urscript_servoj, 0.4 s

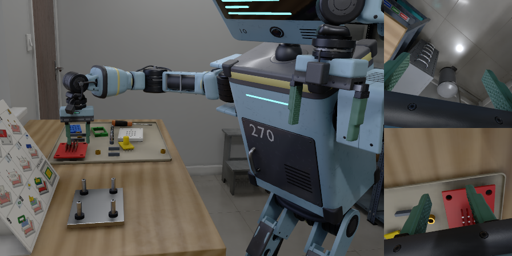R joints 98 74 -74 78 -94 92 -66, 474 -580 94, -1 0 -100, 93 -36 -1, 53. L joints 10 128 43 122 -45 89 -129, 331 277 338, 0 0 -100, 0 100 0, 110. Torso joints 442. Base. Camera 898 630 491, -59 -76 -26, -80 60 5
servoj([1.7082, 1.2985, -1.2831, 1.3557, -1.6411, 1.6061, -1.1583]) # right
rq_move(133) # right
servoj([0.1789, 2.2331, 0.7455, 2.1376, -0.7892, 1.5580, -2.2542]) # left
rq_move(0) # left
set_torso([0.442])
set_base([0.000, 0.000, 0.0000])

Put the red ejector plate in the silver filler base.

servoj([1.7328, 1.2430, -1.2577, 0.9997, -1.6849, 1.6177, -1.4008]) # right
rq_move(123) # right
